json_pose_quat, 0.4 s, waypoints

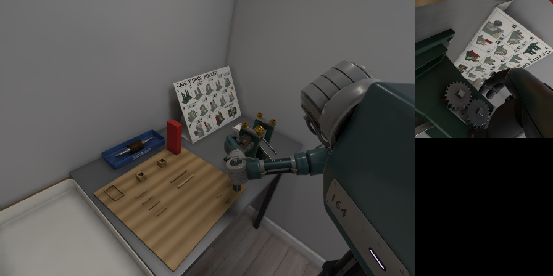R 35 -559 138, -76 -64 -1, 63 -75 -20, 58, tips 15 10 124, 24 83 125, 6 83 125, -10 39 65, -21 39 59. Base. Camera 351 146 703, -18 -78 -60, -98 14 11
{"arm": {"position": [0.035, -0.559, 0.138], "rotation": [0.173, 0.639, 0.310, -0.683], "gripper": 0.058, "thumb": [0.015, 0.010, 0.124], "index": [0.024, 0.083, 0.125], "middle": [0.006, 0.083, 0.125], "ring": [-0.010, 0.039, 0.065], "little": [-0.021, 0.039, 0.059]}, "base": [0.000, 0.000, 0.000]}

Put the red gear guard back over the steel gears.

{"arm": {"position": [0.041, -0.554, 0.138], "ring": [-0.010, 0.040, 0.066], "little": [-0.021, 0.040, 0.059]}}
